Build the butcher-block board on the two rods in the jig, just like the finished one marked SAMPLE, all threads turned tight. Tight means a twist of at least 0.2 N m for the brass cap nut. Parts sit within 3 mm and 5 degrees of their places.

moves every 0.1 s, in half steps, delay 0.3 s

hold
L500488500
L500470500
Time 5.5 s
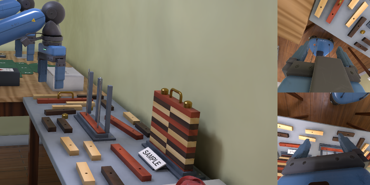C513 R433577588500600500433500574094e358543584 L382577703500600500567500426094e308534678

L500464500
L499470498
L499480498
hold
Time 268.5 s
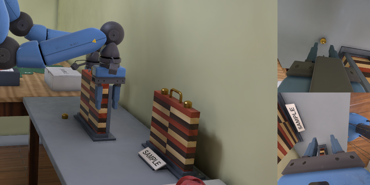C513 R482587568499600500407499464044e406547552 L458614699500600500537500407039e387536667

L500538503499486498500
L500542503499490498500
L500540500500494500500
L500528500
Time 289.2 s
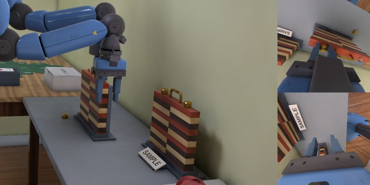C513 R482582568499600500407499464044e406541552 L472575620500600500439500579031e395527636

L500500500500390500500
L499500498501392502500
L499500498501392502500
L500498500502390499500
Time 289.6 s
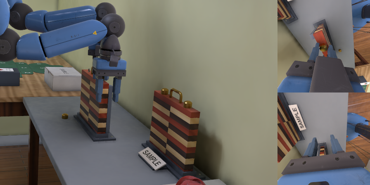C513 R482582568499600500407499464044e406541552 L473575620500600500400500507031e395527636

L500498500502390499500
L500500500500390500500
L500500500500390500500
L500498500500390500500
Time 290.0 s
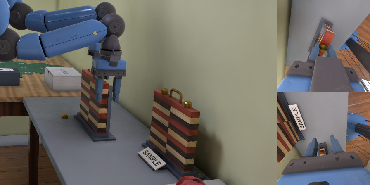C513 R482582568499600500407499464044e406541552 L473575619499600501435500424031e395527636

L500498500500392500500
L498500501500392500500
L498500501500390500500
L500500500500390500500
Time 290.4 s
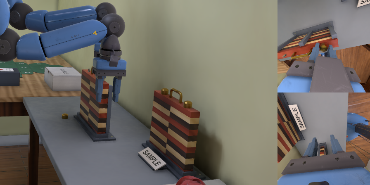C513 R482582568499600500407499464044e406541552 L473575619499600500503500400031e395526636

L500498500500390500500
L499498498500390500500
L499500498502392499500
L500500500502392499500
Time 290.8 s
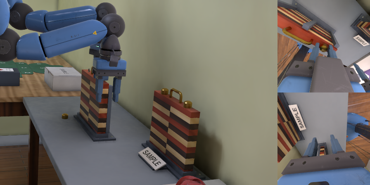C513 R482582568499600500407499464044e406541552 L473575620499600500576500436031e395527636

L500500500500390500500
L500500500500390500500
L500500500500390500500
L500500500500394500500
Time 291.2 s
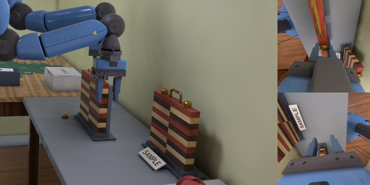C513 R482582568499600500407499464044e406541552 L473575619500600500597500524031e395527636

L498498501500410500500
L498498501500430500500
L500500500500460500500
hold
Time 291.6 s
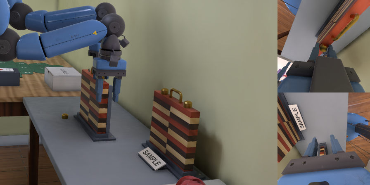C513 R482582568499600500407499464044e406541552 L473575620500600500552500585031e395527636

hold
L499498498500500500469
hold
hold
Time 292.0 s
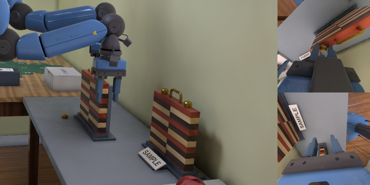C513 R482582568499600500407499464044e406541552 L473575620500600500537500593031e395527636

hold
hold
hold
L500500500500506500500
